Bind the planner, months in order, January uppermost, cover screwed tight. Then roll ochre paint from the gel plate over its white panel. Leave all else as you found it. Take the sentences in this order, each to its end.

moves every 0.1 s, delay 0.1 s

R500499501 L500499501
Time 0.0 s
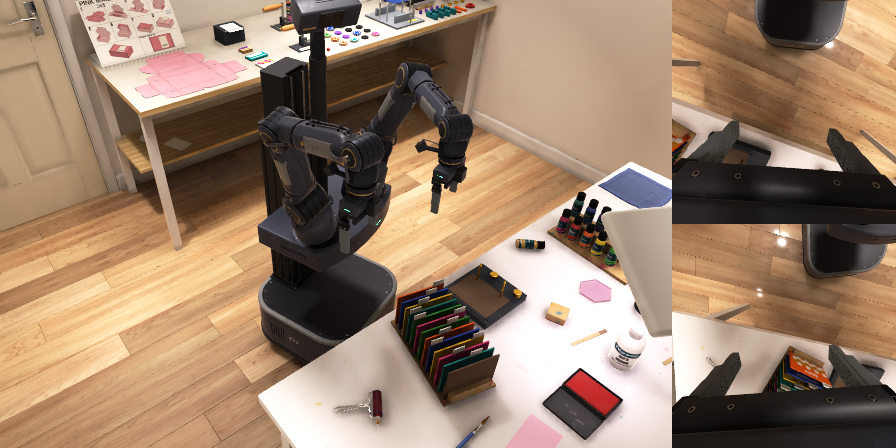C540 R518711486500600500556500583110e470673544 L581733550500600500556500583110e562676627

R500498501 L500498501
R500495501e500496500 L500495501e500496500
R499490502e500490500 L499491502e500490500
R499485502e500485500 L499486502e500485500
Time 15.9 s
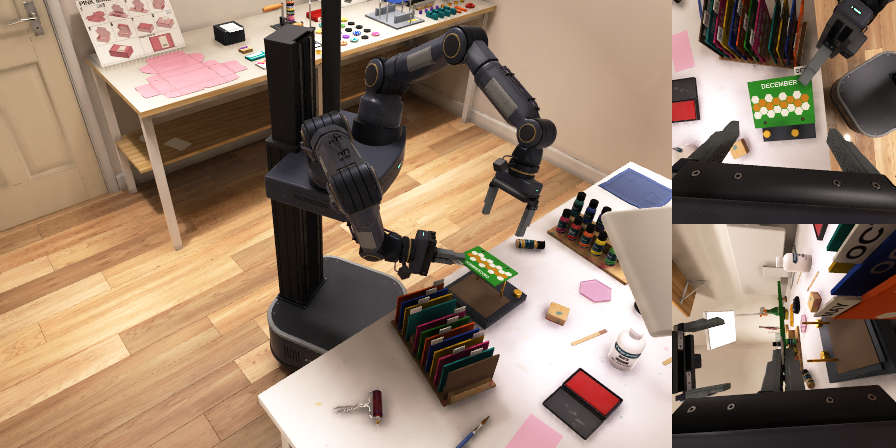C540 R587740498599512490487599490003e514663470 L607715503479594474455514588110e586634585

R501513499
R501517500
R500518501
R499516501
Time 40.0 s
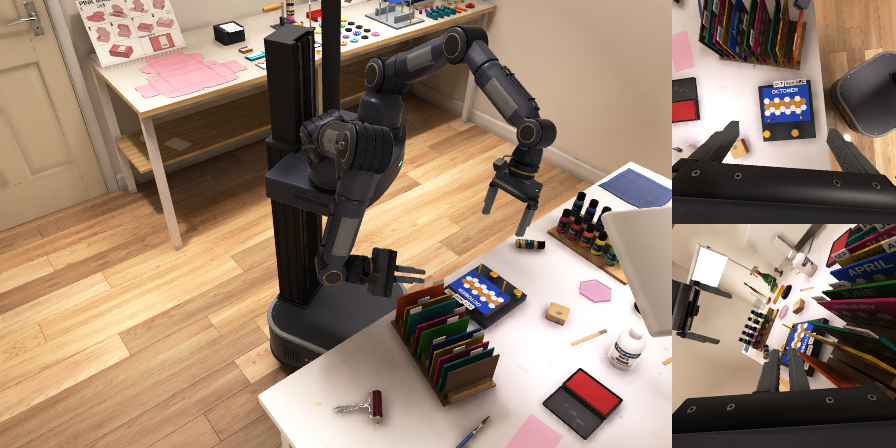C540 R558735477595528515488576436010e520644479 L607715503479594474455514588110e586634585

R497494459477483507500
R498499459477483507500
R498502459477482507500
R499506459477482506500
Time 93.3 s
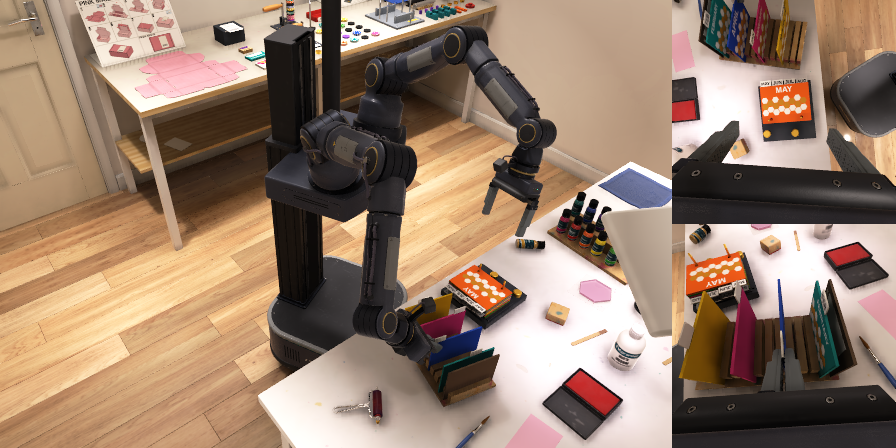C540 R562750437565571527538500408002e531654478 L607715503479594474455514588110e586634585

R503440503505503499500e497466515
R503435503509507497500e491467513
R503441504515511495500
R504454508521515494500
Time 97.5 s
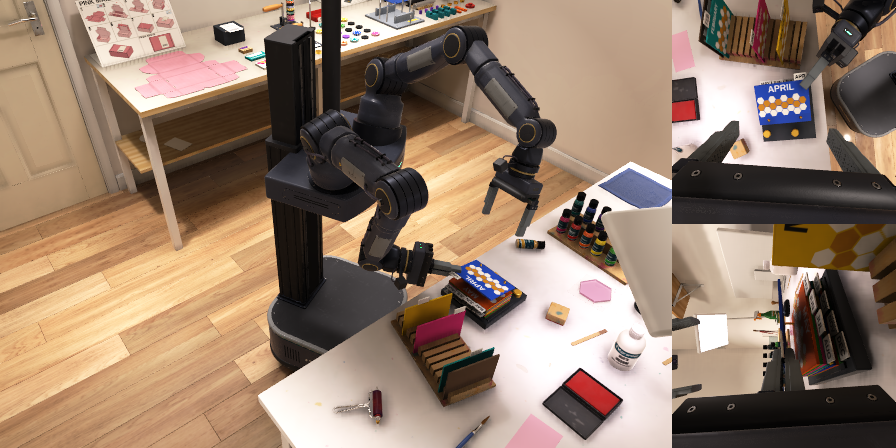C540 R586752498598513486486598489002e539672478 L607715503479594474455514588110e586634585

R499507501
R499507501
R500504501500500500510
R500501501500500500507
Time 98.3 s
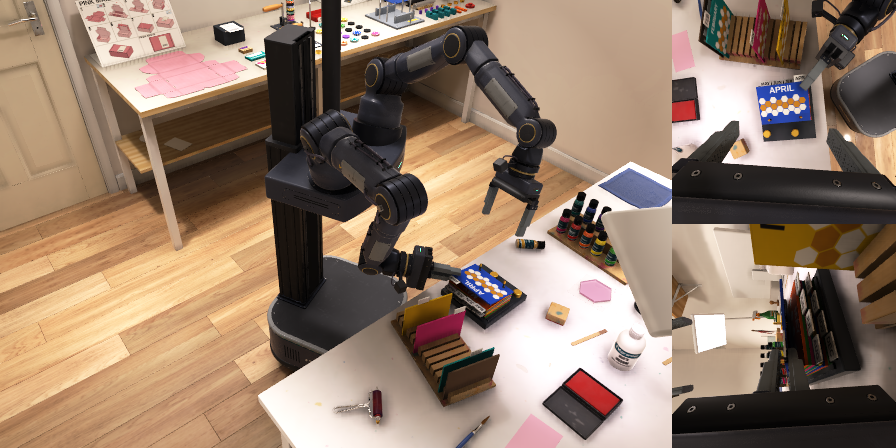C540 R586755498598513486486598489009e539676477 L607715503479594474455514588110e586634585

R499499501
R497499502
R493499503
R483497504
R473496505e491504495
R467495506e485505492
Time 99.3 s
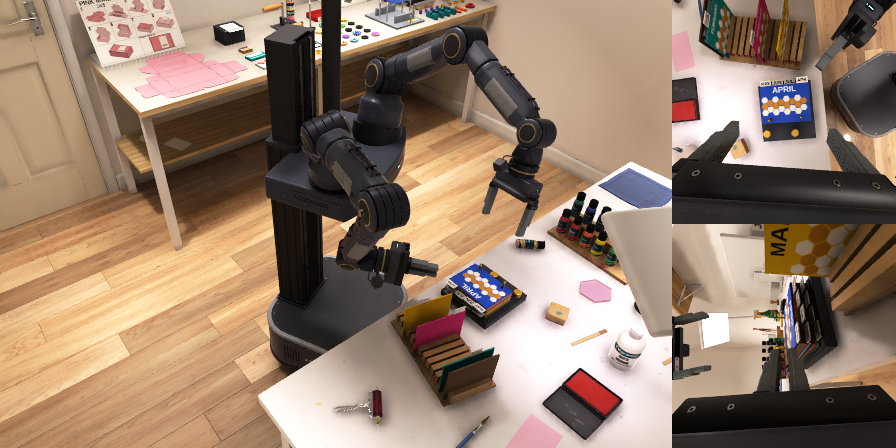C540 R571753500598513486486598489009e528678472 L607715503479594474455514588110e586634585

R488493487485488504500
R486493482480485505500
R485492481478484506500
R484491480477483506500
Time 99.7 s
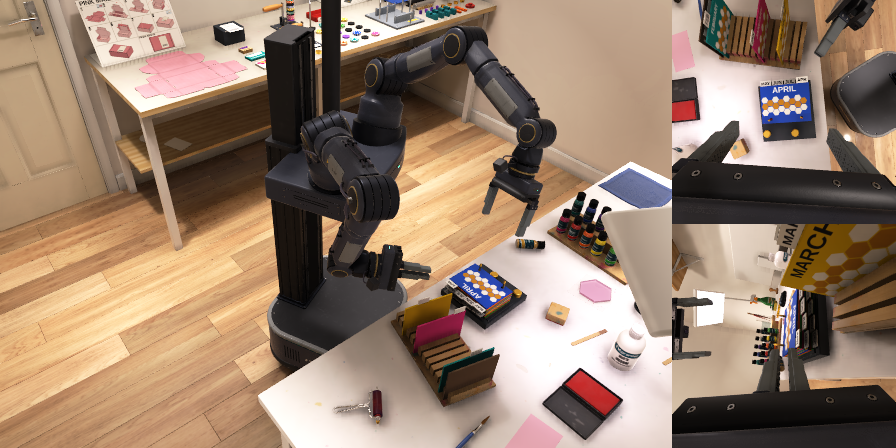C540 R565751495599516498484594468009e524669472 L607715503479594474455514588110e586634585

R484491480477483506500
R484491480477482506500e504473509
R484492479477482506500e506475510
R484492479477483506500e505477510
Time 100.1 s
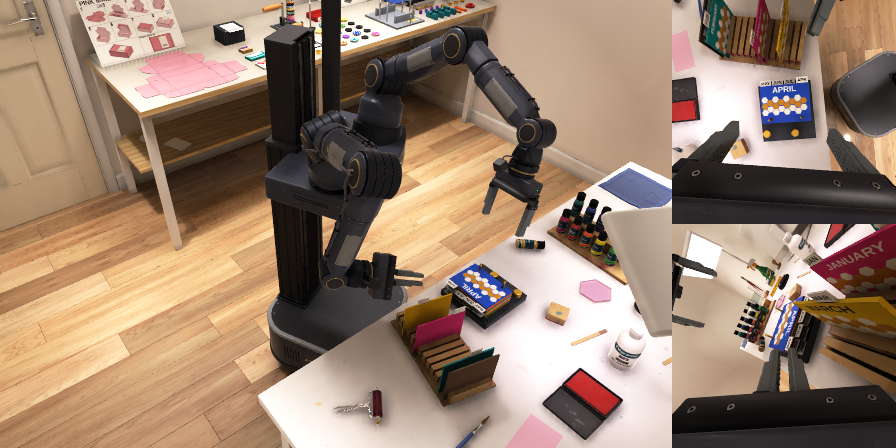C540 R558748486595527515488576437009e524656475 L607715503479594474455514588110e586634585

R484492480477483506500
R483491480477483506500
R484492479477483506500
R484493478477483506500
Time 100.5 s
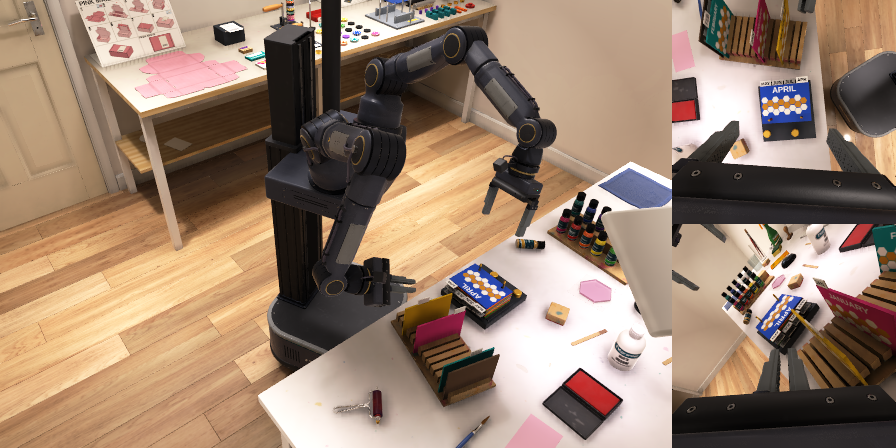C540 R552744478587542527502551414009e525647479 L607715503479594474455514588110e586634585

R485494479477483506500
R485495479477483506500
R486495478478483506500e506489509
R488495480480485506500e507492508
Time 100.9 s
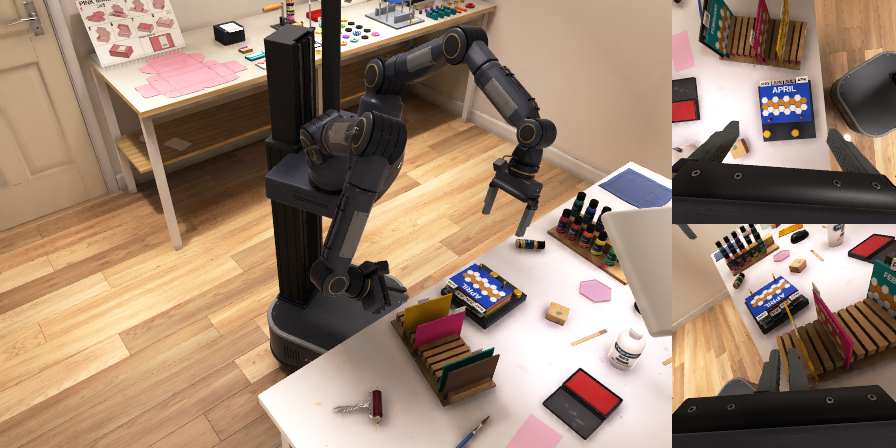C540 R546742468575559530521522405009e526640483 L607715503479594474455514588110e586634585

R491496484483488505500
R493498489489492503500
R496499495494495501500
hold
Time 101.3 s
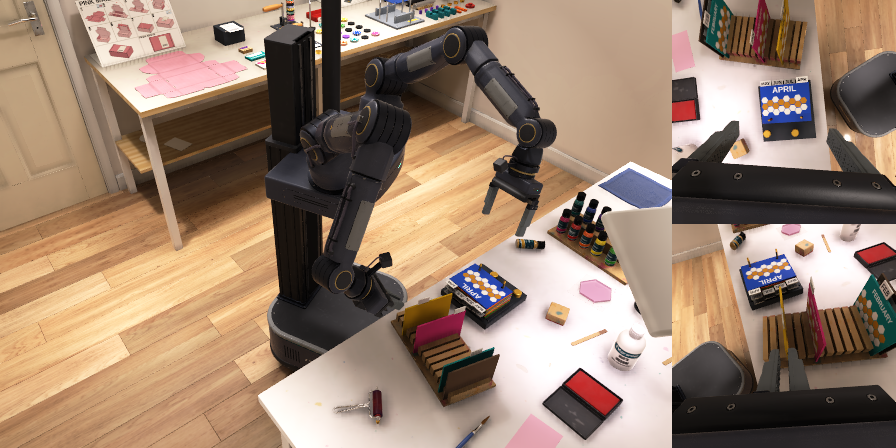C540 R542741461566570528537502407009e528637485 L607715503479594474455514588110e586634585

hold
R500499501
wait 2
R498500501
R496503500
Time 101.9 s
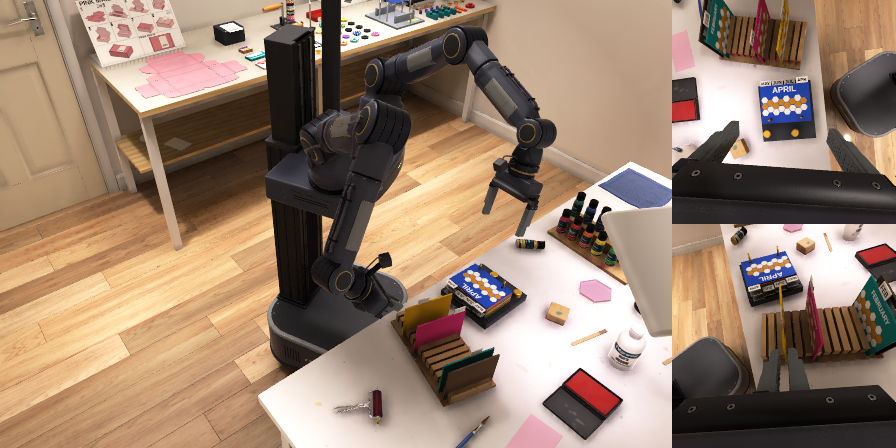C540 R541741460565571527539500408009e527637485 L607715503479594474455514588110e586634585

R492507498
R488511496
R487512496499501501500
R489511497
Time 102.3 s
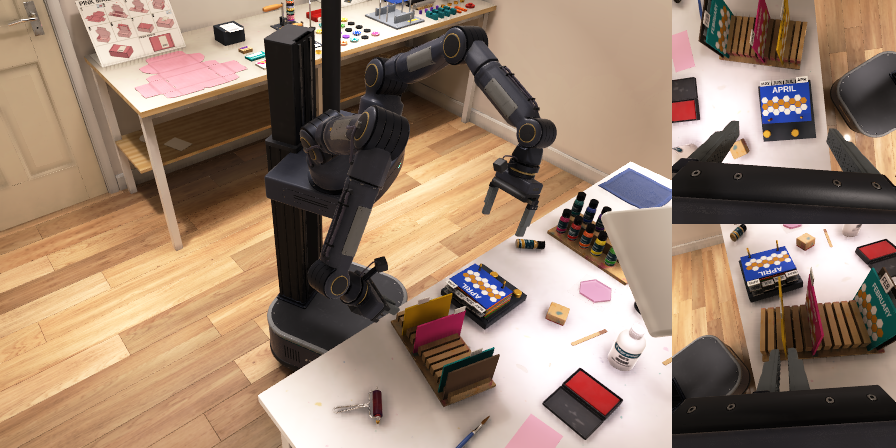C540 R539744459565571527539500408009e526640483 L607715503479594474455514588110e586634585

R495508499
R500507502
R505507504
R507508505
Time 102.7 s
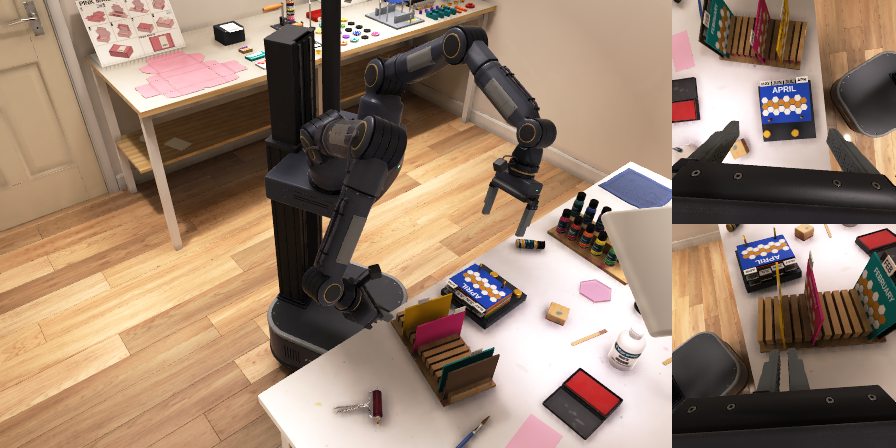C540 R536748458565571526538500407009e526643481 L607715503479594474455514588110e586634585

R506506504
R504503503
hold
R500499501500500500491
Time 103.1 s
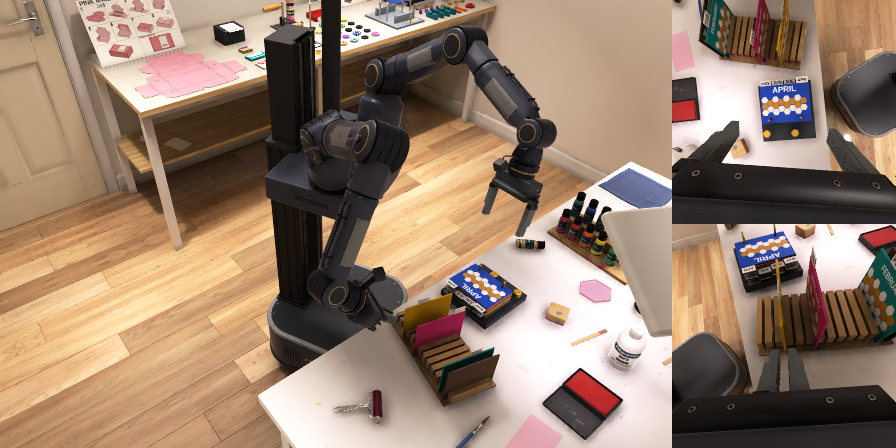C540 R539751459565571526538500407009e527645481 L607715503479594474455514588110e586634585

R500499501
hold
hold
hold
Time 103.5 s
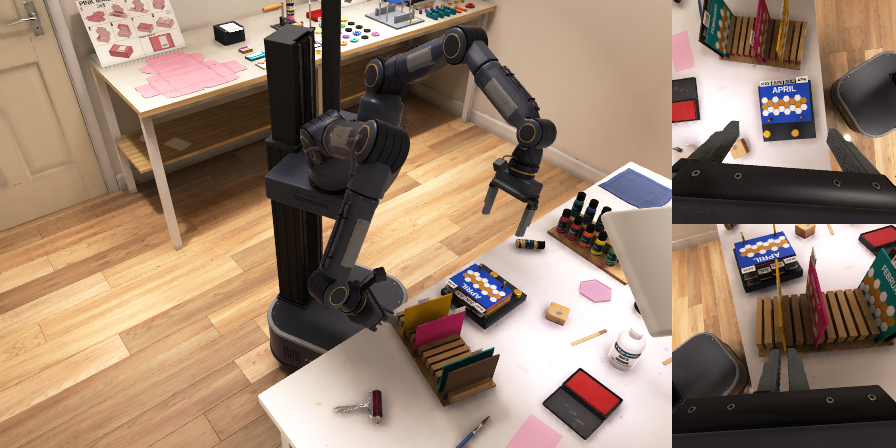C540 R539751459565571526538500407002e527645481 L607715503479594474455514588110e586634585

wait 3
R499498501
R498495501
R497489500
R494473499
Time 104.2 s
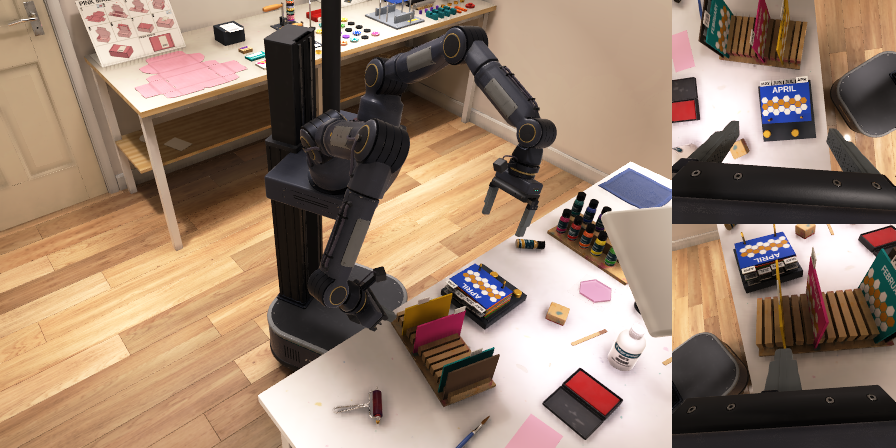C540 R539751459565571527538500407000e527645481 L607715503479594474455514588110e586634585

R491457497501501499500e494474513
R491445499505503498500e492469517
R495443503510507498500e490469518
R506453511515511496500e491476514
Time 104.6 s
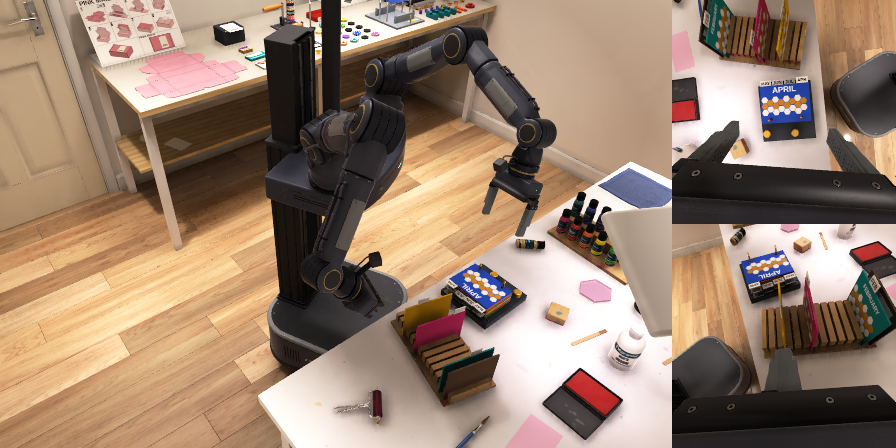C540 R536735458566570527536502407000e524635486 L607715503479594474455514588110e586634585

R516465517520515494500e495485510
R525486522523517493500
R530501524524518493500
R534509526525518493500
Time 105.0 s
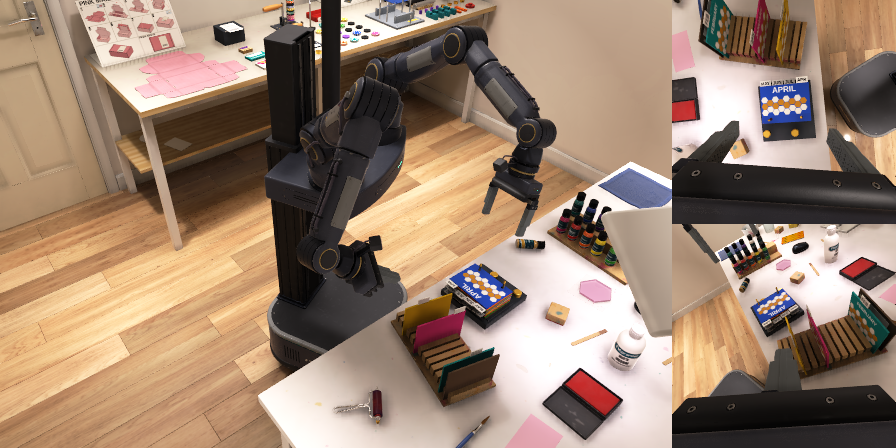C540 R541722464576558530518524405000e522628490 L607715503479594474455514588110e586634585

R533512526524518493500
R533513526523518493500
R533513526523518494500e513518492
R533513526524518494500e514520492
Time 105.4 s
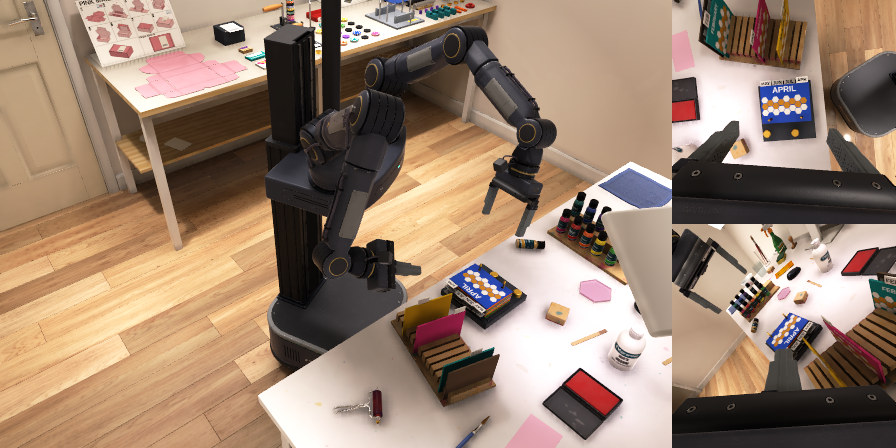C540 R555726474588540525499556417000e525633487 L607715503479594474455514588110e586634585

R533513526524518494500e514522492
R533513525524518493500e513524491
R533512525523518493500e514526492
R533513525523518494500
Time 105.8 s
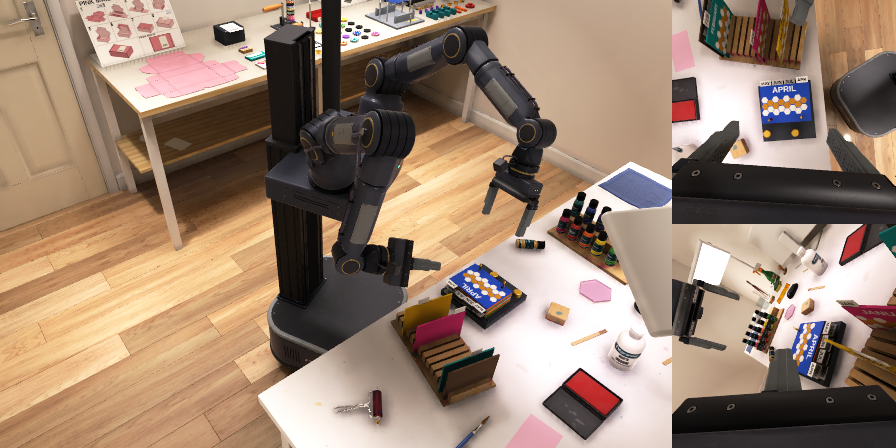C540 R569732484596525512487581443000e531642484 L607715503479594474455514588110e586634585

R532514525523518494500
R529513523521516494500
R524511520518514495500
R517506514512510497500
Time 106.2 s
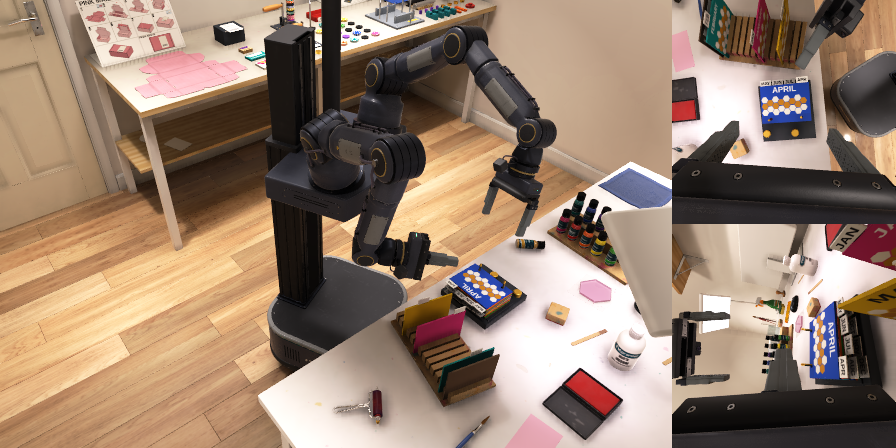C540 R583738494599515494484596476000e536654481 L607715503479594474455514588110e586634585

R509503508507505498500
R503500503
hold
R500499501
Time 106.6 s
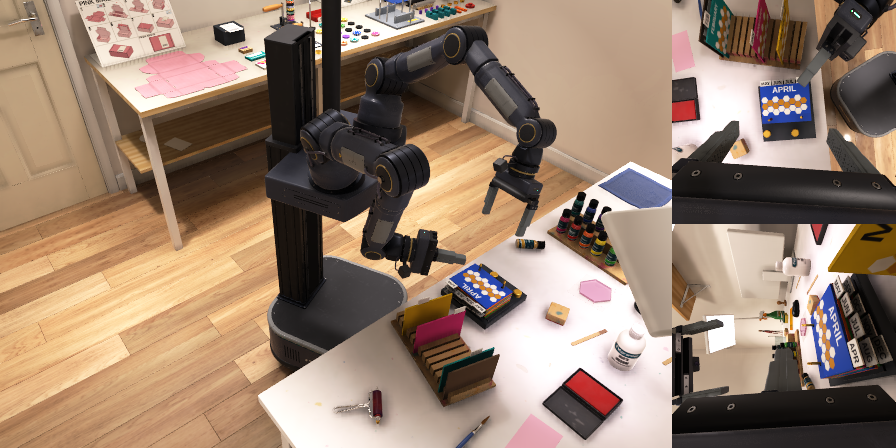C540 R588740497598512487486599490000e538659480 L607715503479594474455514588110e586634585

hold
R499499501500500500510
R498499500499499501500
R496499499496498501500e502497502
R490499494491494502500e501493503
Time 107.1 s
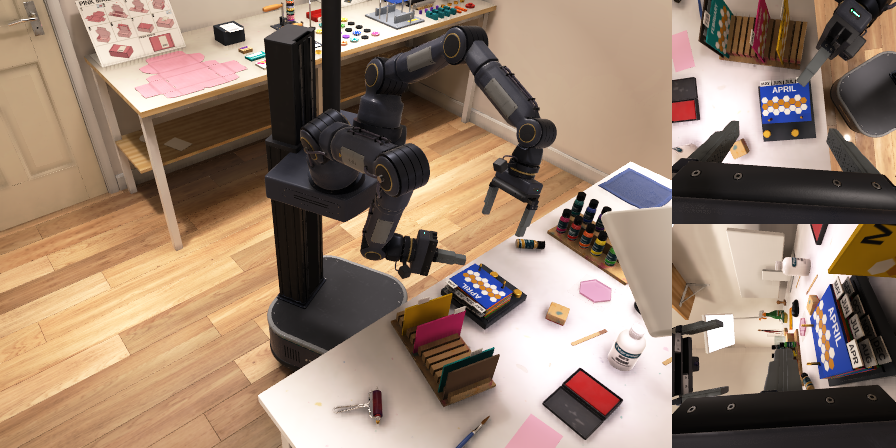C540 R587740497598513488485598489006e538659480 L607715503479594474455514588110e586634585

R484499490486490503500
R478497484482486505500
R475496482478484506500
R474494481477483506500
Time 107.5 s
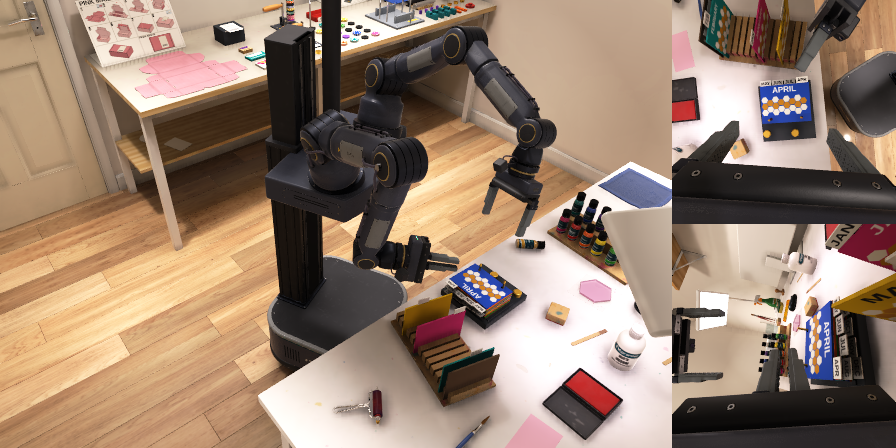C540 R580740492599517500484593466010e537655481 L607715503479594474455514588110e586634585

R474494481477483506500
R474493481477482506500e496482506
R474493481477483506500e498483507
R474493481477483506500
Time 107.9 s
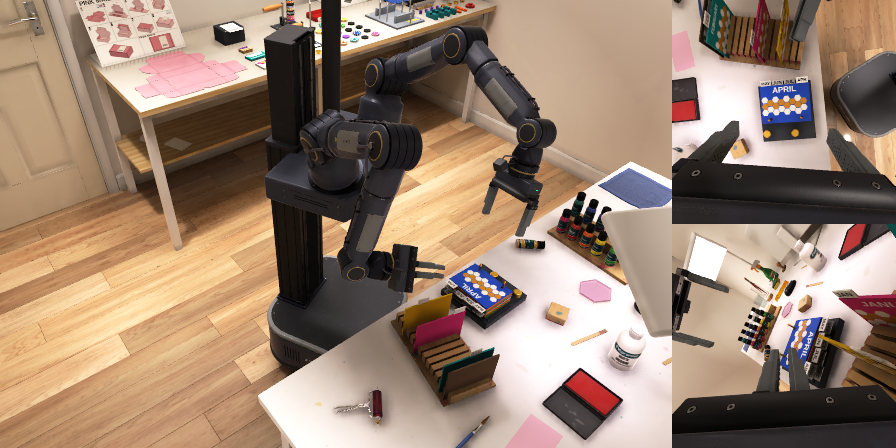C540 R569737483594528517489575434010e534647483 L607715503479594474455514588110e586634585

R474494481477483506500
R474495481477483506500
R474496481477483506500
R474499481476482506500
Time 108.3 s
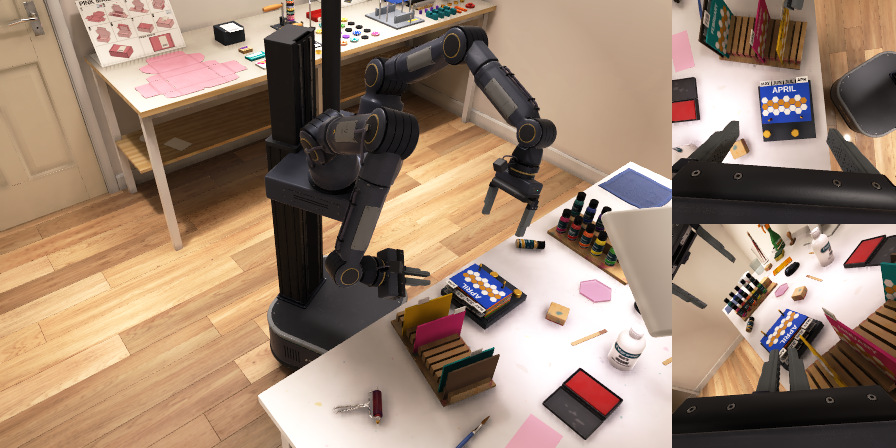C540 R559735475586543527503549413010e532640485 L607715503479594474455514588110e586634585

R474501480476482506500e501495503
R474505481477483506500e503499502
R475507481478484506500
R478509483480485506500
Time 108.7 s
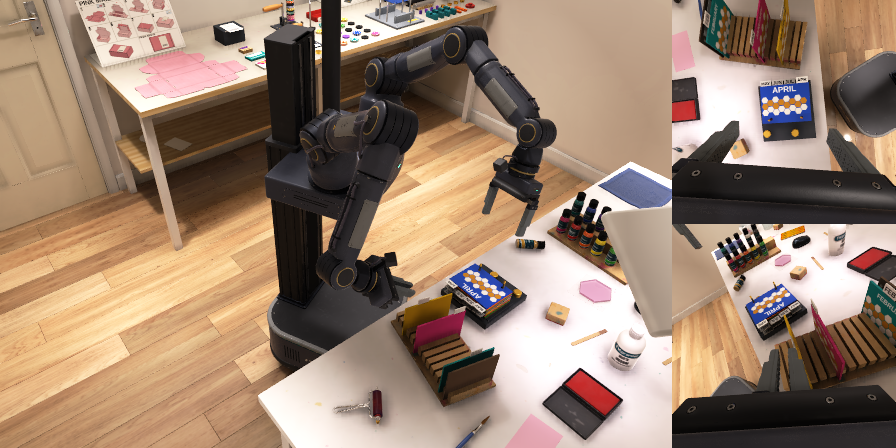C540 R548737466574560530523519405010e531638487 L607715503479594474455514588110e586634585

R481509485483487505500
R487507491489492503500
R493504496494496502500
R497502500497498501500
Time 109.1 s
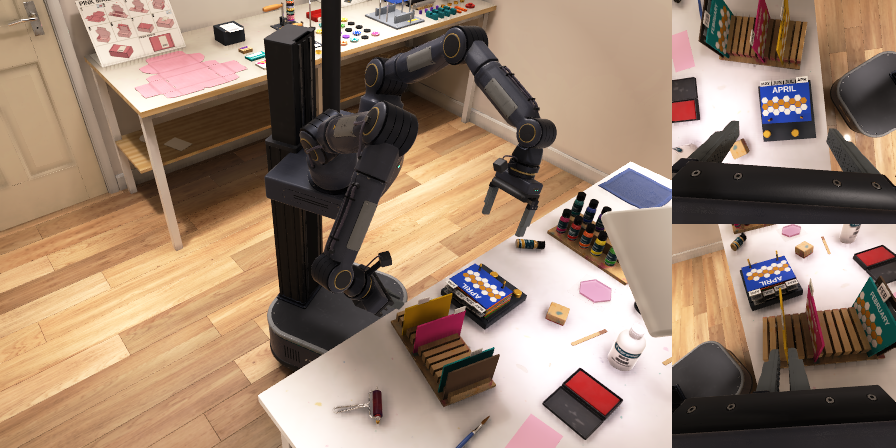C540 R542740461566570527537501407010e531638486 L607715503479594474455514588110e586634585

R499500501
hold
hold
R498500501
R496503500
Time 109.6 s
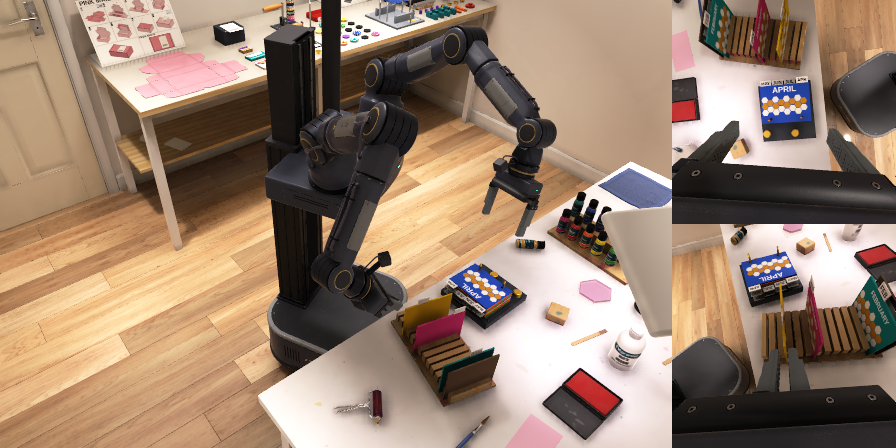C540 R541741460565571527538500408010e531639486 L607715503479594474455514588110e586634585

R492508498
R488512496
R487512495
R489511497
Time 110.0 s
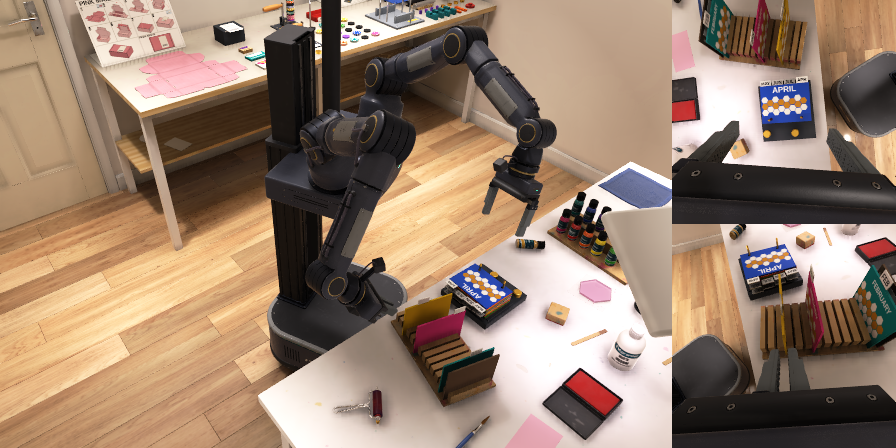C540 R537745459565571527538500408010e530642483 L607715503479594474455514588110e586634585

R495508499500501500500
R501507502
R506507504
R508508504e507508499
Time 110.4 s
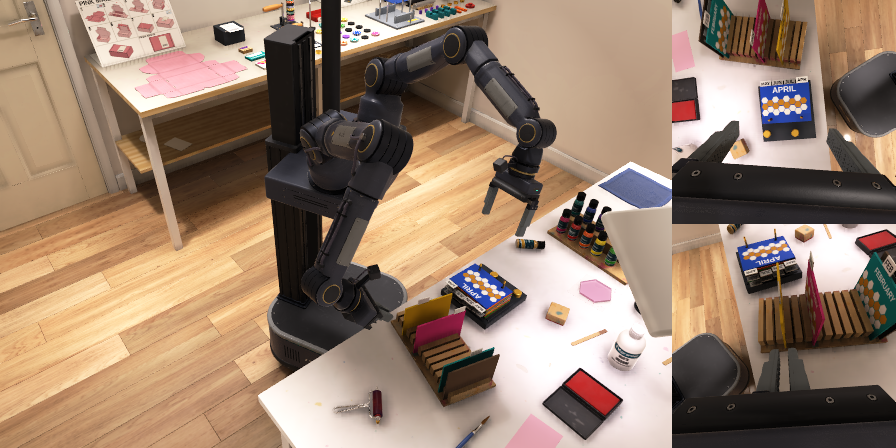C540 R536749458565571527538500407010e529646481 L607715503479594474455514588110e586634585

R507507504e507508499
R504504503
hold
R500499501500500500490
